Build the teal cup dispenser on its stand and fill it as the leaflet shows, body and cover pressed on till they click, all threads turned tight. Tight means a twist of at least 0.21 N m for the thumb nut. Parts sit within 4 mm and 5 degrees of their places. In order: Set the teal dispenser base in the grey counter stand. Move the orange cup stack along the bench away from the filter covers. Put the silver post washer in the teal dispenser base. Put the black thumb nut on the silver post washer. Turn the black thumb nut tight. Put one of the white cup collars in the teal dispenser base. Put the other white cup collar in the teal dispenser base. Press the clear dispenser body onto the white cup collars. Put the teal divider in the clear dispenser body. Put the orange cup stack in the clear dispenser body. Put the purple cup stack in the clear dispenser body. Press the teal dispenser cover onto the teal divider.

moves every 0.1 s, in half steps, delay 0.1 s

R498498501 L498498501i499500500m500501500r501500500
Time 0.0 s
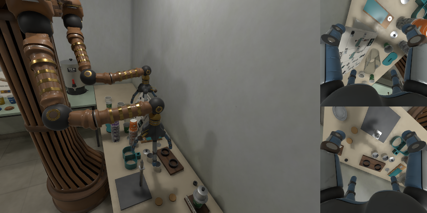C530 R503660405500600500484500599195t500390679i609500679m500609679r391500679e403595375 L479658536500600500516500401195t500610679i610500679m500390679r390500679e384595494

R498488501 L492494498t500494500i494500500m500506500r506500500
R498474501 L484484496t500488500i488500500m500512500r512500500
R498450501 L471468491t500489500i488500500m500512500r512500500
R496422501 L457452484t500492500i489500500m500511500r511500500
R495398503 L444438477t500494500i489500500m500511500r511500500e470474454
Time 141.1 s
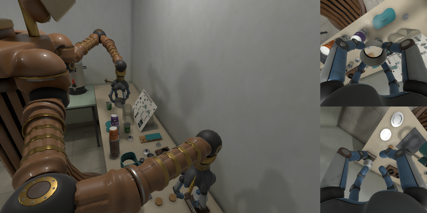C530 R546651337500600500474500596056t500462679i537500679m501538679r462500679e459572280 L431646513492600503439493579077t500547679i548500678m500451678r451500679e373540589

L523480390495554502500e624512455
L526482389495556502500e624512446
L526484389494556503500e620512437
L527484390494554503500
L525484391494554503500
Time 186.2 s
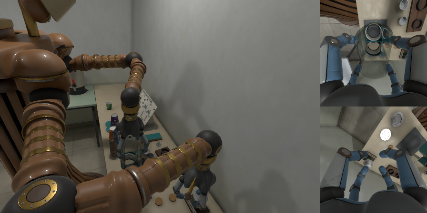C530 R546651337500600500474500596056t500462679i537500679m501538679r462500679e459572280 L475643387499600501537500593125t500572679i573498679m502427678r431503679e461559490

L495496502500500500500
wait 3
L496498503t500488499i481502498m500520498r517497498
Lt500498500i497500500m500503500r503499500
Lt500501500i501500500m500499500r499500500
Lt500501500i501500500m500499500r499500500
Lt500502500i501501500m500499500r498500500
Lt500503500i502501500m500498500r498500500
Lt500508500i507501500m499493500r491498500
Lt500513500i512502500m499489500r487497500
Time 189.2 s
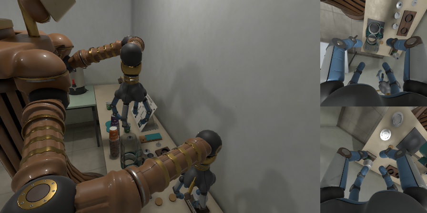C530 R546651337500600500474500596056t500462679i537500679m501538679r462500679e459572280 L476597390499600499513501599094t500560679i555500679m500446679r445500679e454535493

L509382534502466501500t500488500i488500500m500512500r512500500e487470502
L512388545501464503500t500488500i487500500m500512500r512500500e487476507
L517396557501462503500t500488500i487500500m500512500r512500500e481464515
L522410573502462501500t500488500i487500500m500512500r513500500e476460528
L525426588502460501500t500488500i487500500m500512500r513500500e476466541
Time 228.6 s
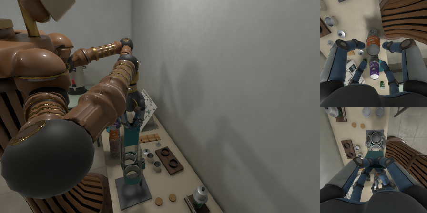C530 R477610387506600496407508536002t500493678i509503679m499515674r485501674e464548287 L432662457499600500443500418076t500548679i547500679m500453679r453500679e437546550

hold
hold
R497498501
R499498502499500497500 L499500502 B499500500
R504498505 L504500505 B496500500
R508498506 L510498507 B494500500
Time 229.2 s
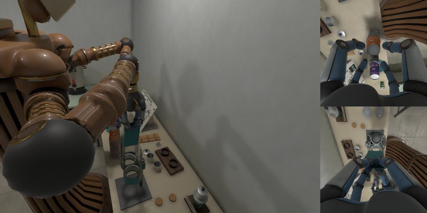C530 R478610387507600495407508536002t500493678i509503679m499515674r485501674e464548287 L432662457499600500443500418076t500548679i547500679m500453679r453500679e437546550

R511498508 L511498508 B491500500
R515498510 L516498509 B489500500
R518496512 L519500510 B487500500
R521496511 L521500511 B486500500
R525498513r511492493 L523500512 B486500500
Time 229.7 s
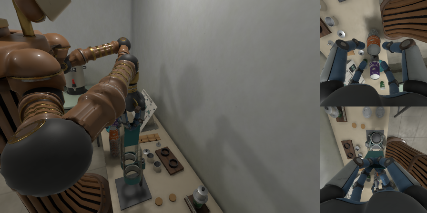C530 R478610387507600495407508536002t500493678i509503679m499515674r485501674e463548288 L432662457499600500443500418076t500548679i547500679m500453679r453500679e430546550

R525500513e517498516 L525498513e492494511 B485500500
R524498515e517496516 L526498514e492494507 B485500500
R522498514e517500514 L522500514e494498508 B485500500
R521498511e516502513 L521500511e494500506 B487500500
R519498510e514502512 L519498510 B488500500
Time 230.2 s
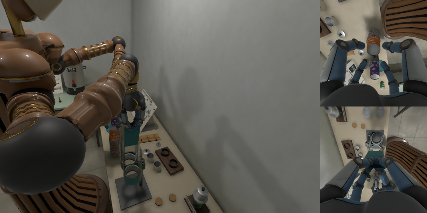C530 R477610387507600495407508536002t500493678i509503679m499515674r485501674e460547288 L432662457499600500443500418076t500548679i547500679m500453679r453500679e421546549

R515498510e512500511 L518498509 B490500500
R511498508 L513500509 B491500500
R508498506m511488493 L506500506 B494500500
R503498504 L503498504 B496500500
hold
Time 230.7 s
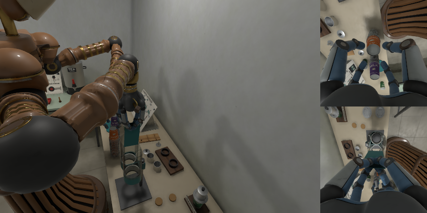C530 R477610387507600495407508536002t500493678i509503679m499515674r485501674e457547288 L432662457499600500443500418076t500548679i547500679m500453679r453500679e415545548

hold
hold
R496500500501500498500
R492502498502502496500
R490506497503504495500
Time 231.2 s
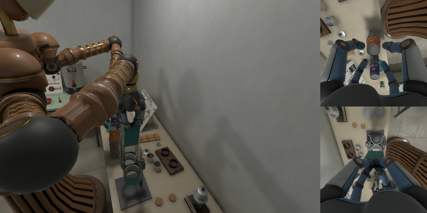C530 R477610387507600495407508536002t500493678i509503679m499515674r485501674e457548288 L432662457499600500443500418076t500548679i547500679m500453679r453500679e415545548

R490508497503504495500
R491508500503502495500
R493508501
R494508499501500498500
R496510500501500498500
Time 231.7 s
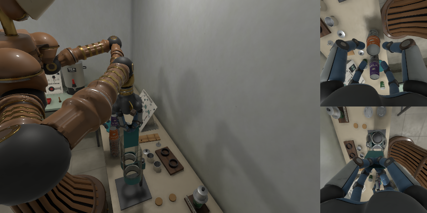C530 R476613386511599498408511538002t500493678i509503679m499515674r485501674e455550285 L432662457499600500443500418076t500548679i547500679m500453679r453500679e415545548

R496510500
R497506501r511491494
R496502503
hold
hold
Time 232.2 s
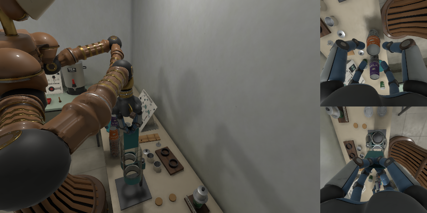C530 R476615386512599498408511538002t500493678i509502679m499515674r485501674e455551285 L432662457499600500443500418076t500548679i547500679m500453679r453500679e415545548

hold
R497492501
R497488501498500499500
R496500503497500501500
R496518503r511491493
R496538503e509516505
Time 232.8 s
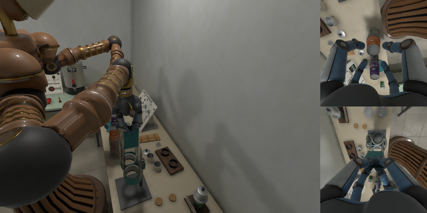C530 R476614386512599497408512538002t500493678i509502679m499515674r485501674e455551285 L432662457499600500443500418076t500548679i547500679m500453679r453500679e415545548

R497552501
R497554501
R495552502
R495544502
R497536501
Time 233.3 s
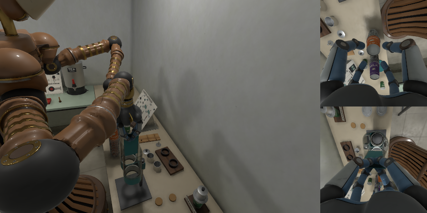C530 R476628387511599497408511538002t500493678i509502679m499515674r485501674e457558285 L432662457499600500443500418076t500548679i547500679m500453679r453500679e415545548

R497524501e504510502
R497512501m511489493
R497502501
hold
hold
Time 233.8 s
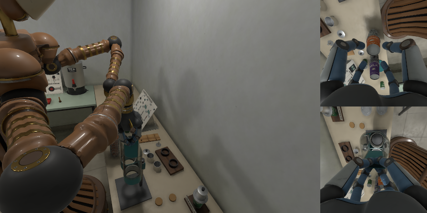C530 R476634387511599497408512538002t500493678i509503679m499515674r485501674e458561285 L432662457499600500443500418076t500548679i547500679m500453679r453500679e415545548

R497502501
R497506501
R497508501
R497510501
R496510500
R496510500
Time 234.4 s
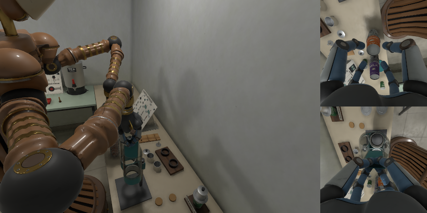C530 R476636387511599497408511538002t500493678i509503679m499515674r485501674e458562285 L432662457499600500443500418076t500548679i547500679m500453679r453500679e415545548

R497510501
R497510501
R497508501
R496508503
R496510503
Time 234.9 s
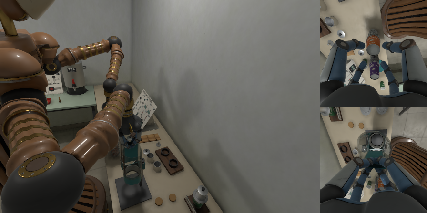C530 R476639387511599497408512538002t500493678i509503679m499515674r485501674e458565285 L432662457499600500443500418076t500548679i547500679m500453679r453500679e415545548

R497510501
R497510501
R497510501
R496510500
R497508501
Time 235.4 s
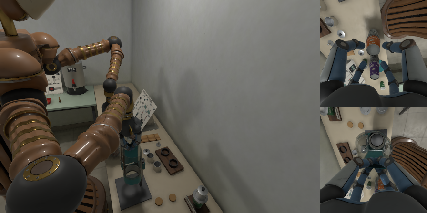C530 R476643387511599497408511538002t500493678i509503679m499515674r485501674e459567286 L432662457499600500443500418076t500548679i547500679m500453679r453500679e415545548

R497508501
R496512500
R497498501
hold
Rr511490493
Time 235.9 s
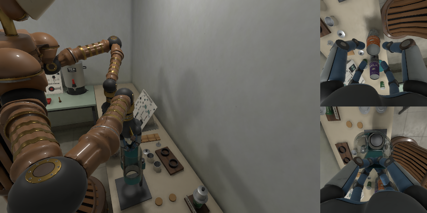C530 R476644387510599497408510539002t500493678i509503679m499515674r485501674e459568286 L432662457499600500443500418076t500548679i547500679m500453679r453500679e415545548

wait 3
R496498500
R496502500
R496506500
R496510500
R497498501m511490494
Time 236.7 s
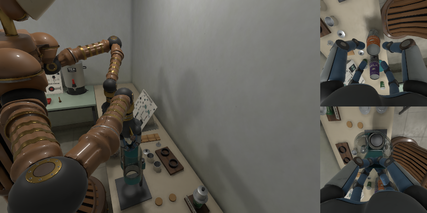C530 R476644387510599497408511538002t500493678i509502679m499514674r485501674e459568286 L432662457499600500443500418076t500548679i547500679m500453679r453500679e415545548

hold
hold
hold
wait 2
R496496500t500513492i480498487m504493496r507496496
R496494500t500503498i495500497m502498499r502498499
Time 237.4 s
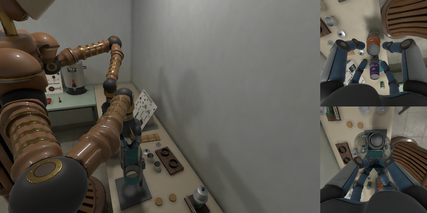C530 R476644387510599497408511538002t500493678i509502679m499515674r485501674e459568286 L432662457499600500443500418076t500548679i547500679m500453679r453500679e415545548

R496492500t500499500i501500500m500501500r499500500
R496490500t500499500i501500500m500501500r499500500
R497488501t500499499i501500499m501502500r498499500
R497486501t500498499i501500499m501503500r498499500
R497486501t500491499i508499499m501510501r490499501
